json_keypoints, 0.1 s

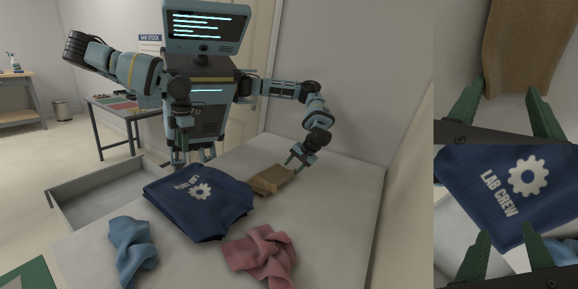R 420 -154 1030, -1 1 -100, 98 17 -1, 39. L 405 374 848, -36 -17 -92, -83 -39 40, 51. Base. Camera 1076 -266 1353, -85 31 -43, 33 94 4
{"right": {"points": [420.7, -155.1, 1149.8, 390.6, -159.2, 1030.1, 448.6, -149.0, 1029.6]}, "left": {"points": [448.3, 393.8, 958.2, 375.4, 359.8, 862.3, 434.6, 387.6, 833.9]}, "base": [0.0, 0.0, 0.000]}

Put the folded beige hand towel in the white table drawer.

{"right": {"points": [420.7, -155.1, 1150.1, 390.6, -159.2, 1030.4, 448.7, -149.0, 1029.9]}, "left": {"points": [450.5, 394.4, 957.2, 382.1, 362.6, 859.1, 432.2, 386.2, 835.1]}, "base": [0.0, -0.1, 0.000]}
